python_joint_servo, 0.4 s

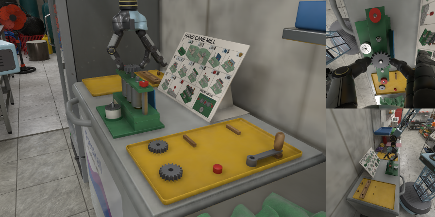R joints 17 22 -8 128 5 30 2, 508 -202 1066, 0 -1 -100, 86 -51 0, 51, tips 0 -38 176, 30 106 172, 0 37 178, -30 108 170. Torso joints 630. Base. Camera -67 -924 1286, 65 65 -39, 70 -71 0
arm.servo_j([0.295, 0.377, -0.140, 2.241, 0.084, 0.529, 0.036])
arm.gripper.move(0.051)
arm.move_thumb(0.000, -0.038, 0.176)
arm.move_index(0.030, 0.106, 0.172)
arm.move_middle(0.000, 0.037, 0.178)
arm.move_ring(-0.030, 0.108, 0.170)
torso.move(0.630)
base.move(0.000, 0.000, 0.000)

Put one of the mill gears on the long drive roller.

arm.servo_j([0.305, 0.421, -0.130, 2.249, 0.096, 0.476, 0.024])
arm.gripper.move(0.037)
arm.move_thumb(0.000, -0.024, 0.173)
arm.move_index(0.030, 0.107, 0.171)
arm.move_middle(0.000, 0.016, 0.172)
arm.move_ring(-0.030, 0.109, 0.170)
